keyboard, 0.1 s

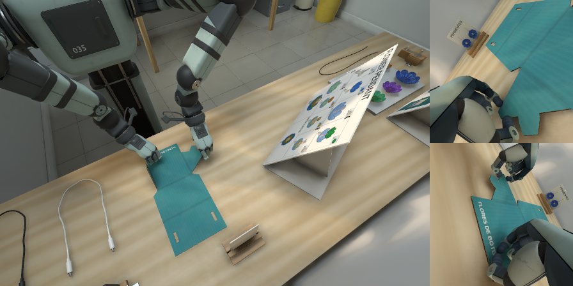R -243 608 364, 1 100 -1, 88 -1 -48, 0, tips 14 31 90, 16 47 91, 6 36 62, -8 34 56. L -71 596 372, 0 100 0, -46 0 89, 9, tips 14 -24 91, 15 -54 91, 6 -37 57, -9 -34 52. Base. Camera 608, -4 82 57, 100 5 0

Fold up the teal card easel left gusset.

R> z3 index 0 1 0 L> a2 r5 s1 x9 middle 0 -1 -1 ring 0 -1 -1
